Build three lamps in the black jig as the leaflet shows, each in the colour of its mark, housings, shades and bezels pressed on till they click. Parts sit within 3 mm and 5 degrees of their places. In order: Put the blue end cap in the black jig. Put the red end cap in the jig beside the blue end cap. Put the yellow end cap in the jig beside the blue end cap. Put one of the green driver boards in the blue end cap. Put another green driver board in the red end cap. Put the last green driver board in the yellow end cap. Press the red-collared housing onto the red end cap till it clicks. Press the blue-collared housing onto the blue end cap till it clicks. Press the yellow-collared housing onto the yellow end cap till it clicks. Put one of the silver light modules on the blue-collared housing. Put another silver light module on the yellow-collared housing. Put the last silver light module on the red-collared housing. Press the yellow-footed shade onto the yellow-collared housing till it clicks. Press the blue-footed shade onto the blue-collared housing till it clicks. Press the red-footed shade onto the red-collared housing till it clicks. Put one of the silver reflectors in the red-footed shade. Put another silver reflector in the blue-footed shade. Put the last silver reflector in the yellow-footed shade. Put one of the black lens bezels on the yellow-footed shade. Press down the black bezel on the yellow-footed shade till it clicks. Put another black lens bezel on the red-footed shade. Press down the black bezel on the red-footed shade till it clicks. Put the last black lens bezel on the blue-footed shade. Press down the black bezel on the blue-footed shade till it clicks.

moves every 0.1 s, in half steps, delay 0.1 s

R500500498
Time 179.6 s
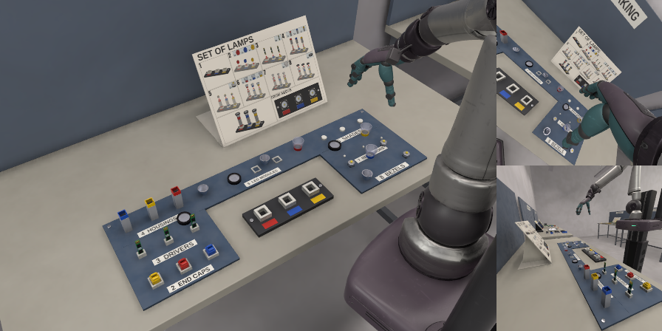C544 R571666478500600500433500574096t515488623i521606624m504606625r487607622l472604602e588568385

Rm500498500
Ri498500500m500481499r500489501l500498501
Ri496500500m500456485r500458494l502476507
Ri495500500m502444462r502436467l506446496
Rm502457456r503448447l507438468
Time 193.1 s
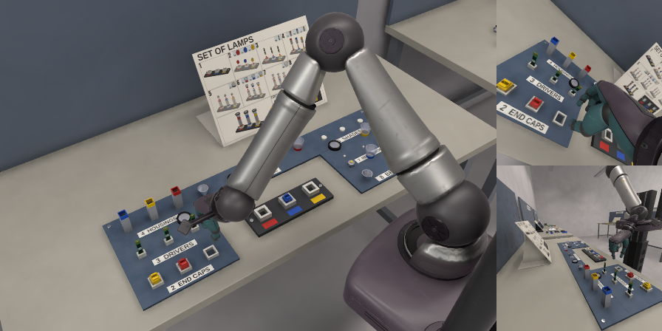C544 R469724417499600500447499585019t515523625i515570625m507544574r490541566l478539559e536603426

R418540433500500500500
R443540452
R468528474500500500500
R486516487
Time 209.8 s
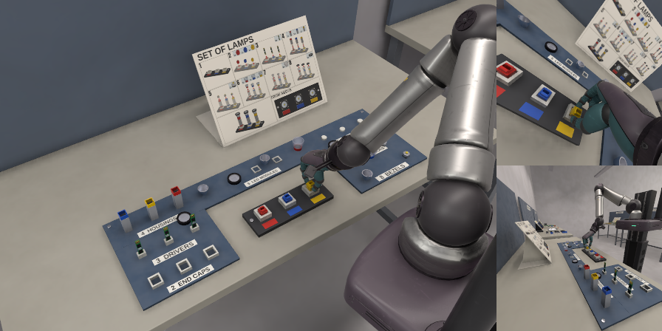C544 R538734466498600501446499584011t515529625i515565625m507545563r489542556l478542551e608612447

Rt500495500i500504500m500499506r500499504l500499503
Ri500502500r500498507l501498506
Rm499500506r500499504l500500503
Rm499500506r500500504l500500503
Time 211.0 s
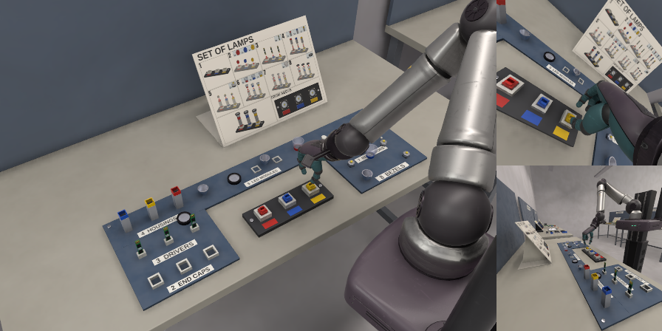C544 R534723465498600501447498584012t515528625i515566626m506543574r490540566l479539559e607604441

R373452448t501508498i501492498m500500497r500500497l500501498
R367468445t500501500i500499500m500500501r501500500l500500501
R364478442m500500501r500500501l500500501
R364486442500500498500
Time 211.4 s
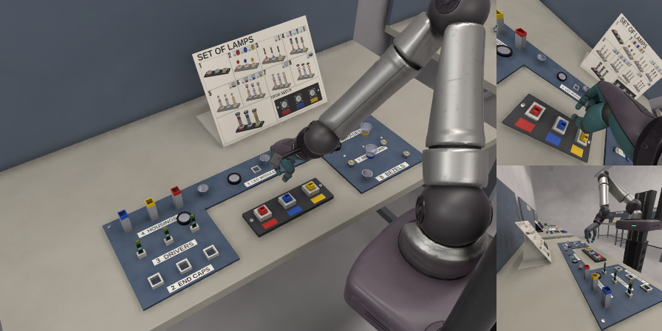C544 R514716457498600501446498584004t515533624i516561625m506543573r490540565l478539559e591597439

R364492442t500498500
R364496442t500499500
R362500440498500500500
R364506440
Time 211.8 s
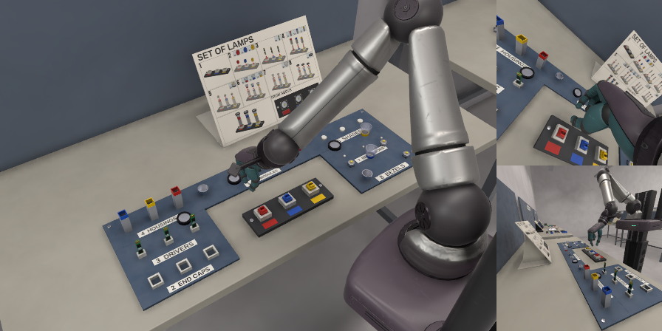C544 R493715449499600501446499584008t515531624i516563625m506543574r490540566l478539560e572599441

R364512442
R367520445500500500500
R375528448e388564489
R400534457e406562490
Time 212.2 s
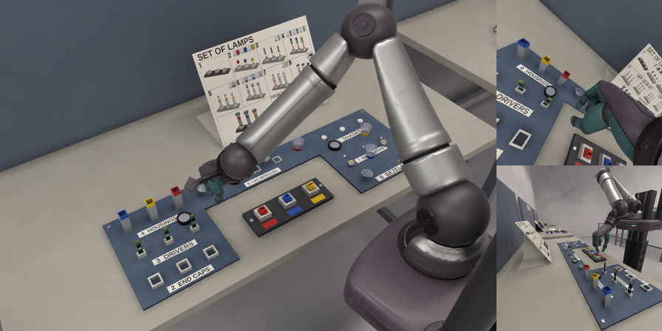C544 R474717441500600500447500584008t515530624i516563625m506543574r490540566l478539560e554606440

R428536467e430556494
R461528481
hold
hold
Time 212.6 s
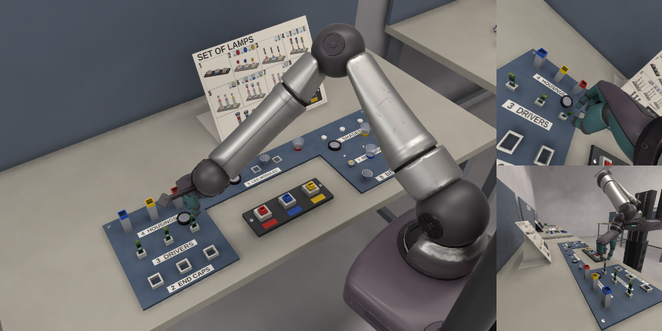C544 R459723435500600500447500585008t515530624i516563625m506543574r490540566l478539560e541615439

hold
R502498500500500500500
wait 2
R502508500
R502518500
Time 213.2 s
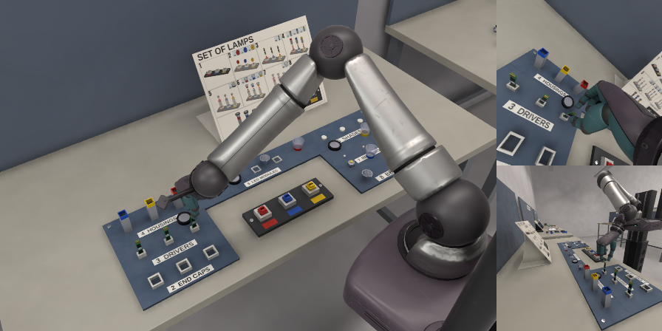C544 R459723435500600500447500585008t515530624i516563625m506543574r490540566l478539560e540616439

R502526500
R502528500t500505500i500495500
R502520500
R504512501t500505500i500494500
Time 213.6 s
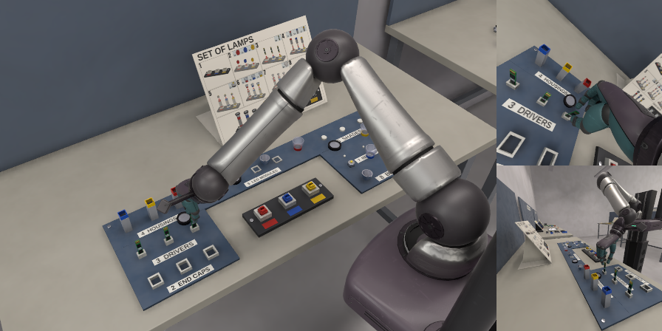C544 R459727435500600500447500585007t515531624i516562626m506543574r490540566l478539560e539618439

Rt500504500i501494500
Rt500504500i501494500
Rt500504500i501494500
Rt500504500
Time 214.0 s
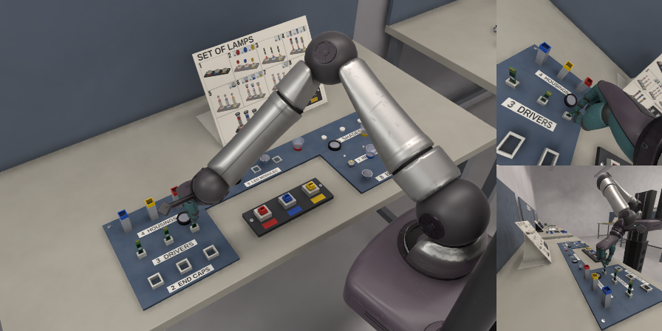C544 R459728435500600500447500585000t515537625i516555626m506543574r490540566l478539560e538619439

Rt500503499i500496499m500500499r500500499l501500499
Rt501505498i501494498m500500497r500500497l501501498
R502500500t500506498i501493498l501500497
Rt500507498i501493498m500500497r500500497
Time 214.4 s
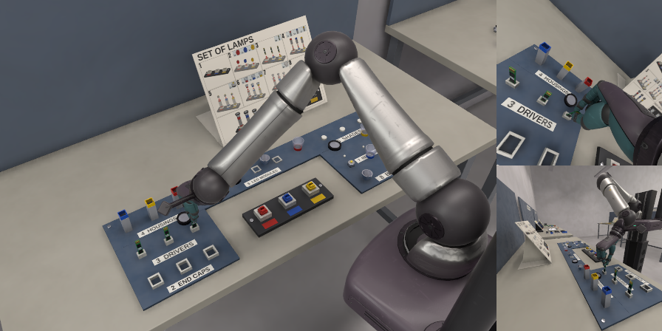C544 R459728435500600500447500585000t515538625i516553626m506543573r490540565l479539559e538619439

R502498500m500500497r500500497l500500498
R502490498
R502480498t501507498m500500497r500501498l500501498
R502460498
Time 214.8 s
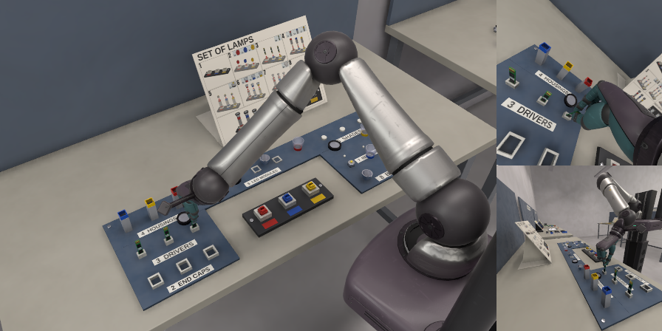C544 R459728435500600500447500585000t515538625i516552626m506544569r490540561l479539556e538619439

R510442502
R534430512e549448500
R565430521e574438505
R596442533e594434508
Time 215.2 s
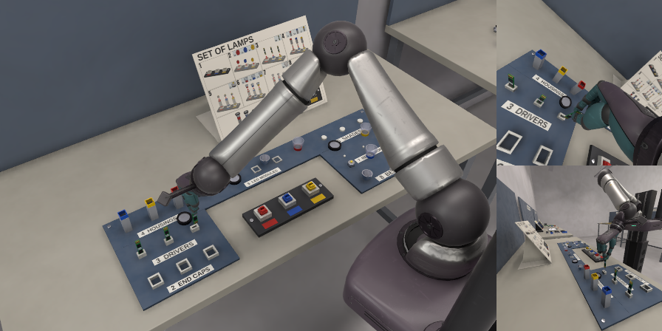C544 R461719435500600500447500585000t515538625i516552626m506544568r490541561l479540555e541613438

R617456538498502500500e603436505
R627472542e607442502
R633482543498502498500e608448498
R633490543
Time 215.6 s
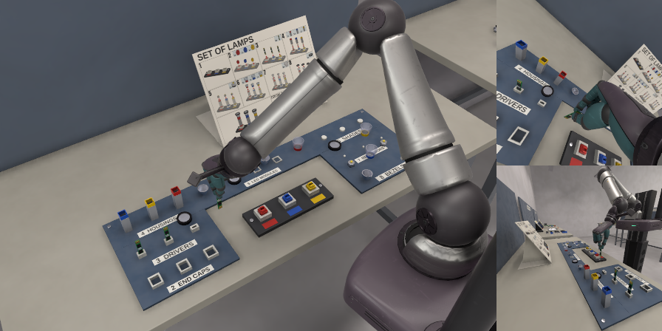C544 R476713441500600500447500585000t515538625i516552626m506544568r490541561l479540555e557603439

R634496545498500498500
R634502545
R635508543
R629516540498502500500
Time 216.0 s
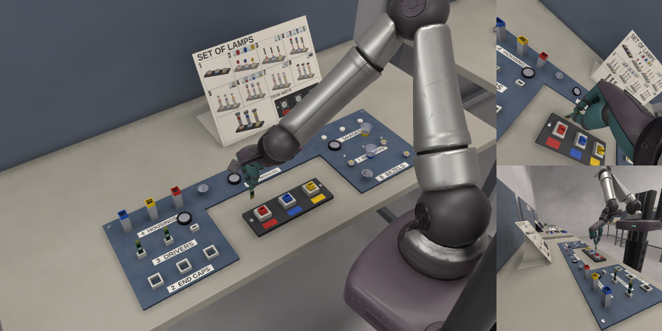C544 R499712449501600499447501585000t515538625i516552626m506544568r490541561l479540555e573596438

R621522539
R598530531498502498500
R569532522
R541526511
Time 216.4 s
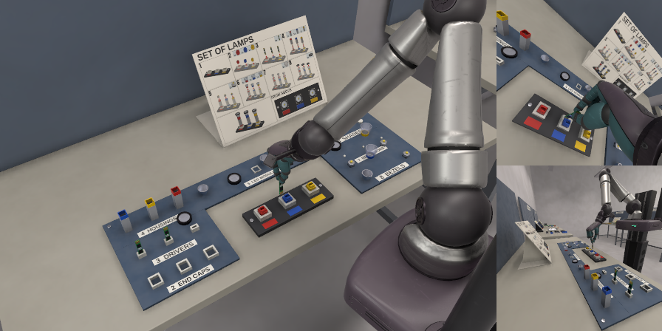C544 R517716455501600498448502585000t515538625i516552626m506544568r490541561l479540555e587594437

hold
hold
hold
hold
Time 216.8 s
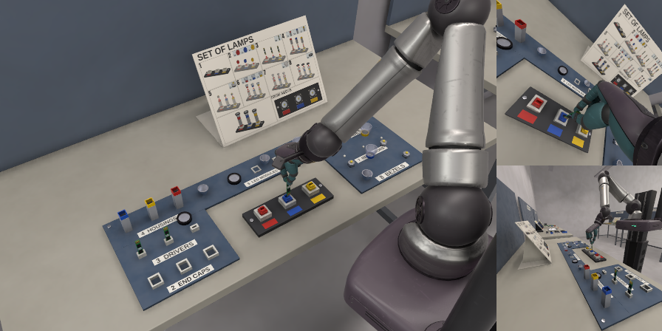C544 R521719456502600498448502586000t515538625i516552626m506544568r490541561l479540555e591596439

hold
R500500498504504503500
R502504498507512507500
R503508496509514510500
R502510498507512507500
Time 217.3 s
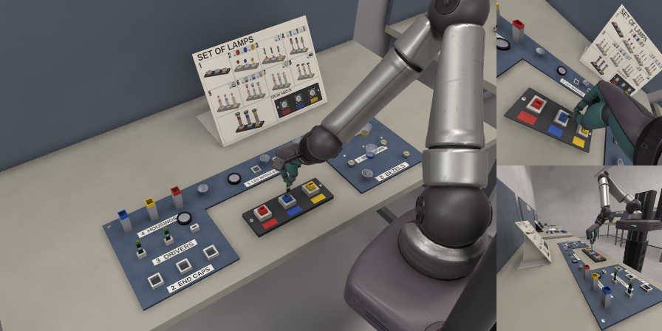C544 R521719456500600500451500587000t515538625i516552626m506544568r490541561l479540555e591597440

R502512500
R500512500
R500514500
R500514500
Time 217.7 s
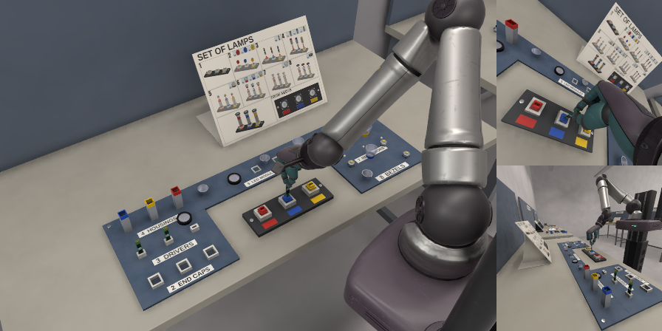C544 R520721456497600502454497589000t515538625i516552626m506544568r490541561l479540555e592601443

hold
hold
R500502498
hold
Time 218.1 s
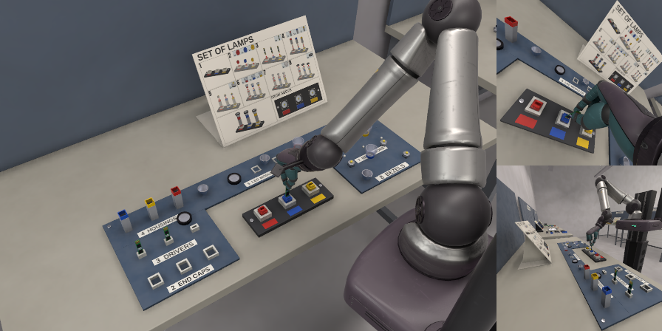C544 R520723456497600502455497589000t515538625i516552626m506544568r490541561l479540555e591603445

hold
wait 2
Rt501504499i500497499
R502500498t500499500i500501500
Rt500498500i500502500
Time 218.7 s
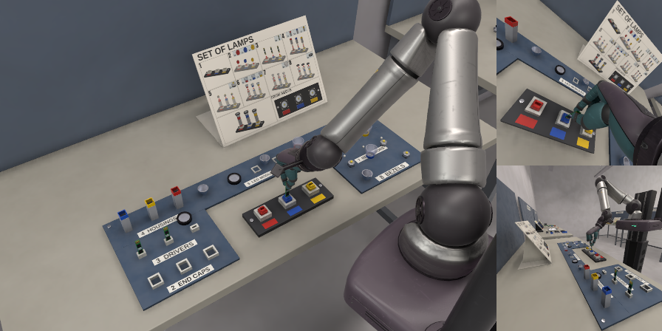C544 R520723456497600502455497589000t515537625i516552626m506544568r490541561l479540555e591604445

Rt500496500i499505500
Rt500491499i498515500m500500502r500500501l500500501
Rt500491499i497519500m500500504r500500502l500500502
Rt501496500i499512499m500500505r500501503l500500503
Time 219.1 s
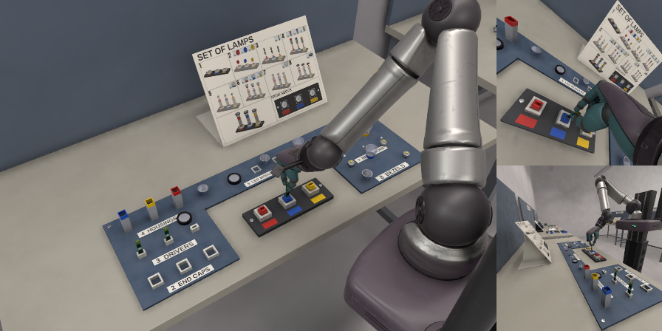C544 R520723456498600502455497589005t515531624i516558627m506543568r490541561l478540555e591604445

Rt500501500i500502499m500499503r500500503l500500502
Rm500500502l500500502
Rm500500502r500500502
Rt500501500i500498500r500500502
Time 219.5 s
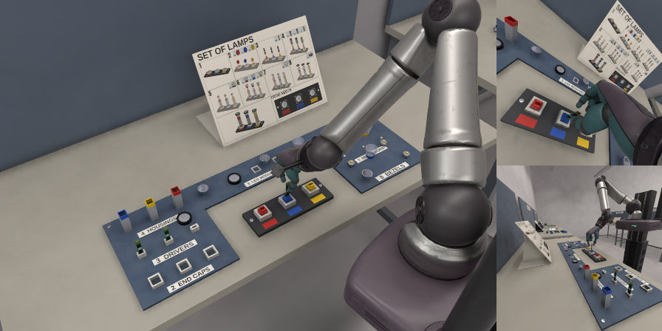C544 R520723456497600502455497589010t515529624i515565625m506543573r490541564l478540558e591604445

Rl501499501
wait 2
R500490498
R500476498
R502454498
R497434495
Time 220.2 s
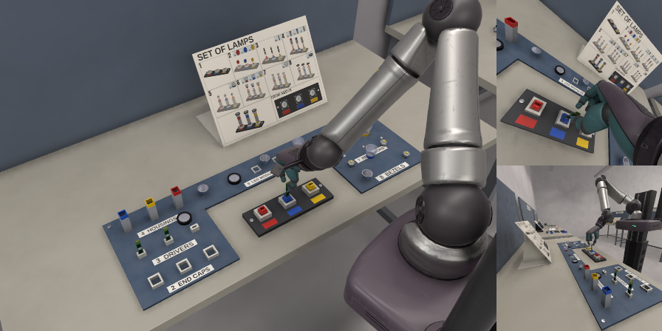C544 R520722456497600502455497589008t515530624i515563625m506543574r490541566l479539559e591602444

R470426485
R434430470500498500500
R396450456500496500500
R375470448
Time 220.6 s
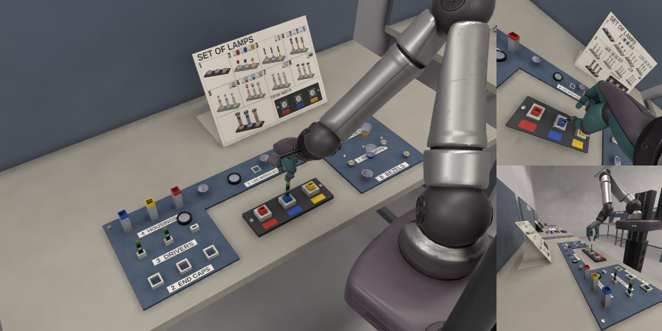C544 R517711455497600503455496589008t515530624i515563625m506543574r490541566l479539559e589593436

R364488442498494500500
R360498442498494498500e390538524
R360506440498492498500e386548523
R360512440498492498500e383554519
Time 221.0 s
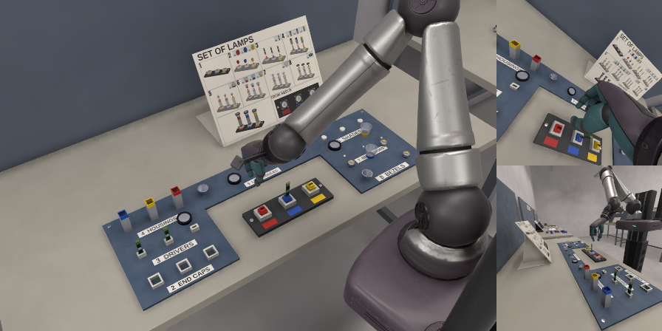C544 R496708447498600502452497588008t515530624i515563625m506543574r490541566l479539559e574594436

R360516440e381558510
R362522440498494500500e380562502
R362526440498494500500e381568494
R364532442500494500500e383572486
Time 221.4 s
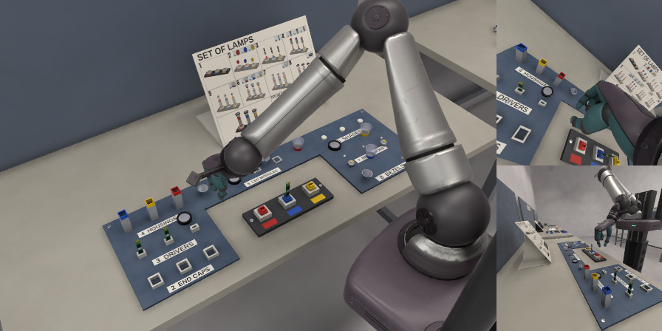C544 R476710439499600501449499586008t515530624i515563625m506543574r490541566l479539559e555603439

R368538443500494500500e384576478
R377546449500494500500e391578473
R403550459e411570475
R434550470e433560478
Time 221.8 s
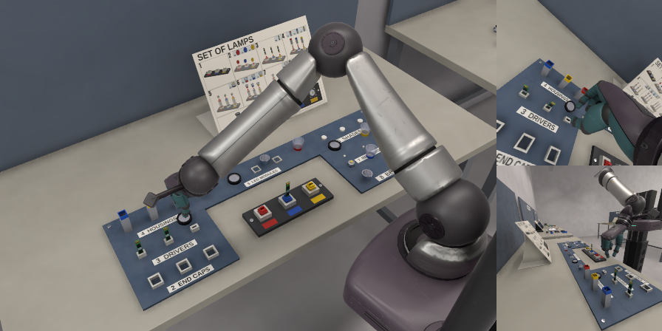C544 R452716429500600500446500584008t515530624i515563625m506543574r490541566l479539559e537615436

R464536484
hold
R496506497
hold
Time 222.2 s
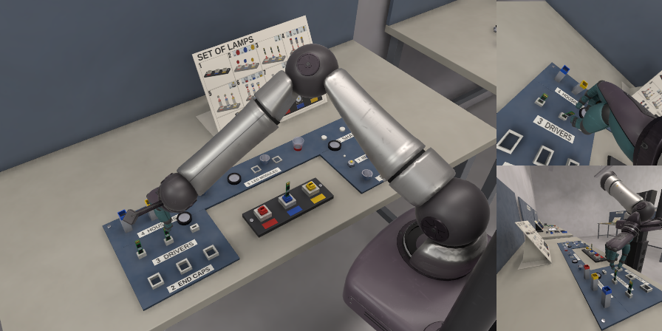C544 R443723425500600500445500584008t515530624i515563625m506543574r490541566l479539559e529622433

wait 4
R504498501
hold
R504496503
hold
R504498501
hold
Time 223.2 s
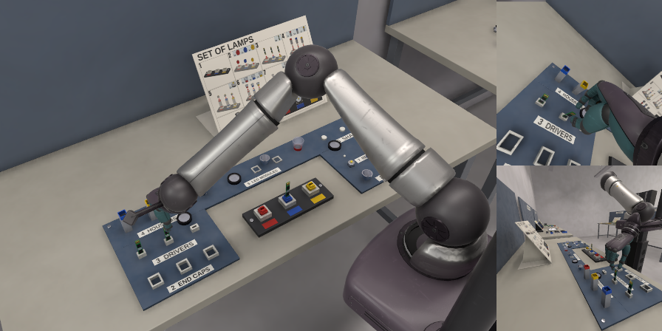C544 R443723425500600500445500584008t515530624i515563625m506543574r490541566l479539559e528622433

hold
R502508500
R502518500
R502526500
R502526500t500505500i500495500
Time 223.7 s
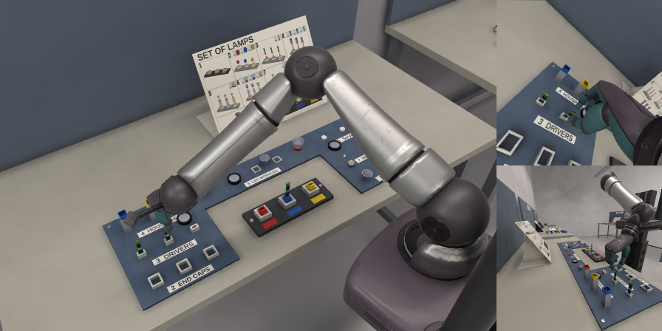C544 R443725425500600500445500584008t515530624i515563625m506543574r490541566l479539559e528623433

R502520500
R502512500i500495500
Rt500504500i501495500
Rt500504500i501495500
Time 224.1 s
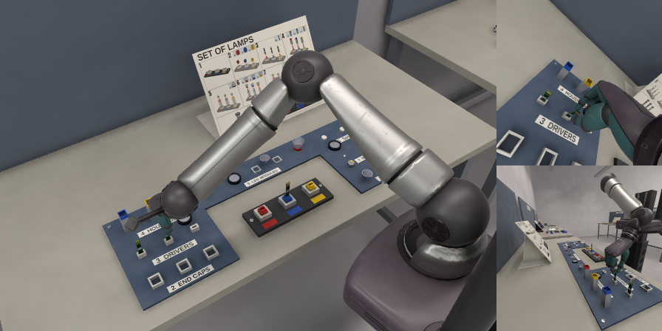C544 R443728425500600500445500584001t515535624i516558626m506543574r490541566l479539559e527625433

R504500501t500504500i501495500
Rt500504500i501495500
Rt500501500i500497500
Rt500505498i500494497m500500499r500500499l500500499
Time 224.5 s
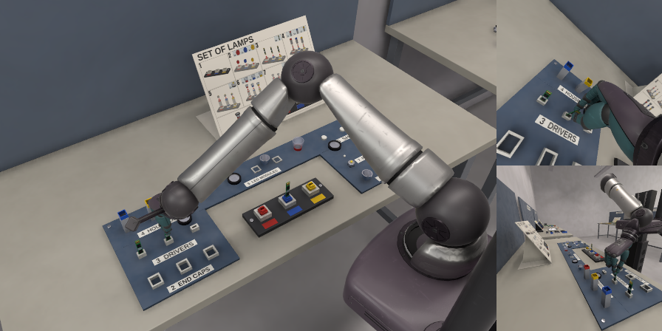C544 R443728425500600500445500584000t515538625i517554626m506543574r490541566l479539559e527625433

Rm500500497r500500497l500500498
Rt501508498i501493498l500500497
R502496498m500500497r500500497
R502488498m500500497r500500497l501501498
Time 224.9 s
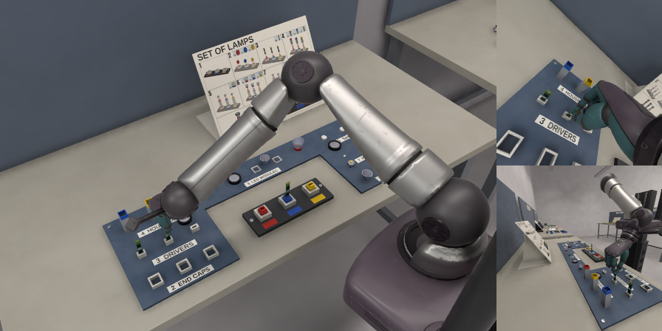C544 R443729425500600500445500584000t515539624i516554626m506543571r490541563l479539557e527625433

R502478498t501506498m500500497l500501498
R504460501
R510442504m500501498r500501498e522470504
R533426510e545452512
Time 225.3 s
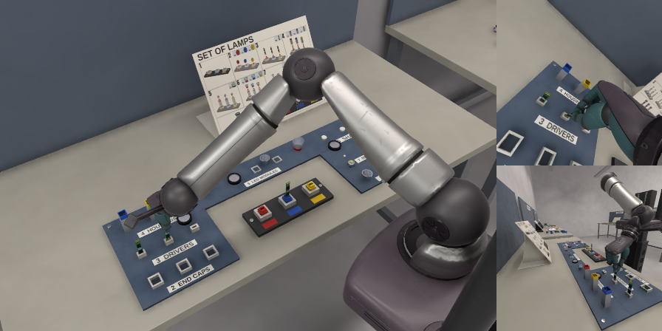C544 R443725425500600500445500584000t515538625i516553626m506543568r490541561l478540555e527624433

R560418518500502500500
R592428530
R614444536498504500500
R627464542e602434521
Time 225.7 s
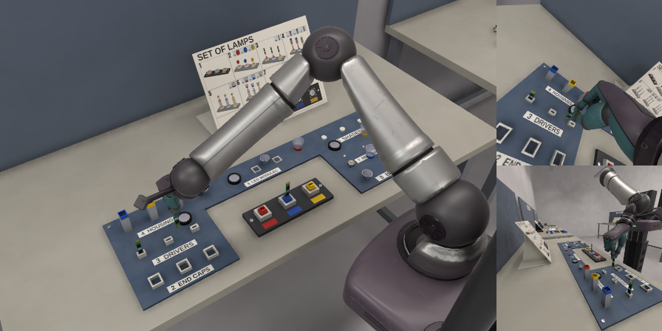C544 R452713428499600501446499584000t515538625i516553626m506544567r490541560l478540555e536614435

R631478543498504498500e602444519
R633490543e601452517
R635500543500504498500e599458513
R637508544
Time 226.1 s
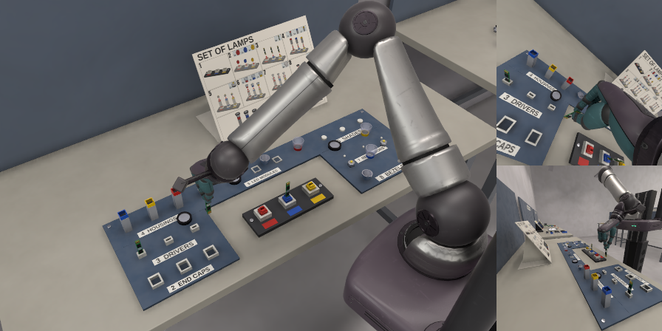C544 R470710434500600500447500585000t515538625i516553626m506544567r490541560l478540555e552604438

R635516543500504498500
R629524540
R619532539
R597538529498502500500
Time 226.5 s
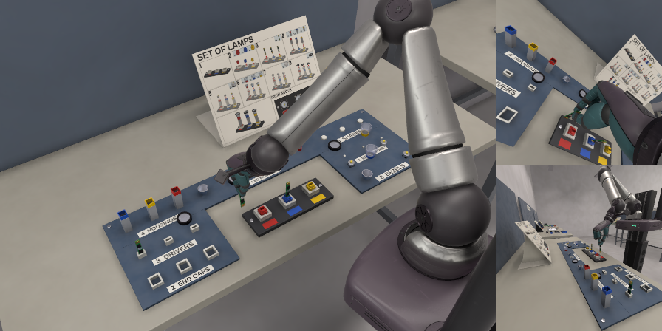C544 R493713442500600500449500586000t515538625i516553626m506544567r490541560l478540555e567599439

R570538520
R541528511
R520516503
hold
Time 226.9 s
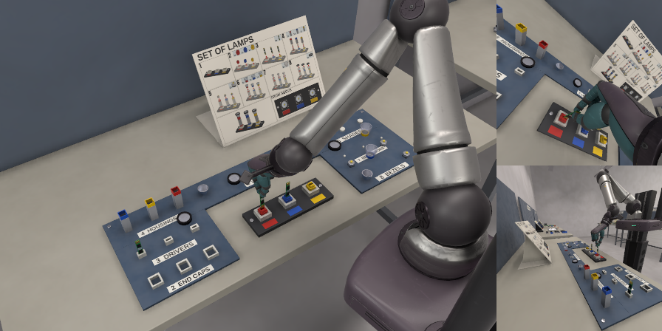C544 R504718445500600499449501586000t515538625i516553626m506544567r490541560l478540555e575599441

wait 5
R500500500
hold
hold
hold
hold
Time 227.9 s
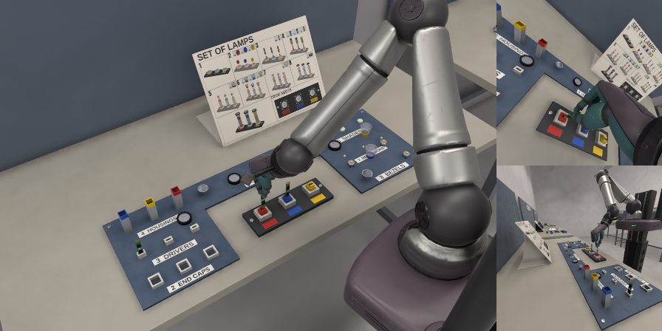C544 R504719446501600499450501586000t515538625i516553626m506544567r490541560l478540555e575600442

R502500498504504503500
R505504497509510506500
R503508496511512508500
R503512496
R502512498
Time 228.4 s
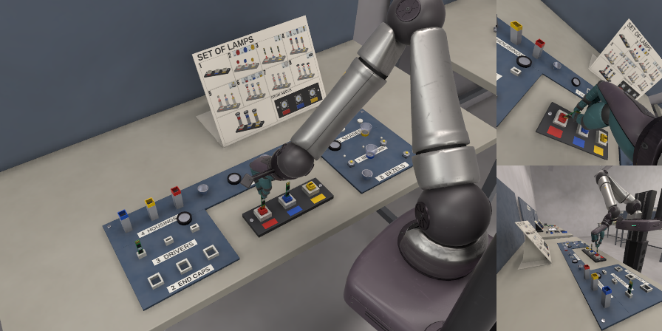C544 R504719446499600503453497588000t515538625i516553626m506544567r490541560l478540555e574602443

R502512500502502502500
R500512500
R500512500
R500512500
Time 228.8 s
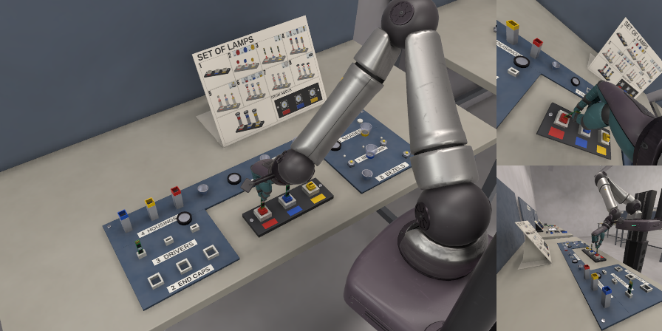C544 R504721446497600504455495589000t515538625i516553626m506544567r490541560l478540555e573604445

hold
hold
hold
Rt501505499i501496499
Rt500502500i500499500
